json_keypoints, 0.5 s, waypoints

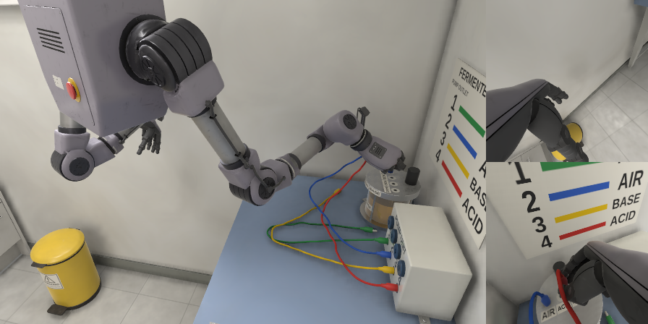R 615 -440 209, 70 -3 -72, -8 -100 -4, 10, tips 15 33 124, 21 59 126, 5 58 125, -12 43 56, -28 41 51. L 211 307 154, -47 -2 -88, -78 -47 42, 96, tips 15 12 123, 26 -105 124, 5 -106 125, -16 -106 122, -40 -102 103. Base. Camera -289 -712 713, 61 62 -50, 70 -72 -4
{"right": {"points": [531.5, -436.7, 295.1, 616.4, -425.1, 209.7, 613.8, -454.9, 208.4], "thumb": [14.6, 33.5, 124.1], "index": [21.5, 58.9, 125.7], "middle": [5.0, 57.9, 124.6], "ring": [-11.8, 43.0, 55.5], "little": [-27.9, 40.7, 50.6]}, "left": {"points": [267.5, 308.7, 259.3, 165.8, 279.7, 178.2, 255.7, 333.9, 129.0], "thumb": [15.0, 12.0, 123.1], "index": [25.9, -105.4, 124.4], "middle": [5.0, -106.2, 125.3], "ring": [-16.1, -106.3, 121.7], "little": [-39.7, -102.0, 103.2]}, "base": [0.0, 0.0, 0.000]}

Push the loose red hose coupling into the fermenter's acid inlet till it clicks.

{"right": {"points": [556.0, -443.2, 283.0, 631.9, -431.0, 190.2, 630.3, -450.8, 188.4], "thumb": [17.6, 51.5, 118.1], "index": [20.5, 47.9, 121.7], "middle": [5.0, 50.9, 121.6], "ring": [-11.6, 42.6, 55.9], "little": [-27.5, 40.3, 50.9]}, "base": [-0.1, -0.1, 0.000]}
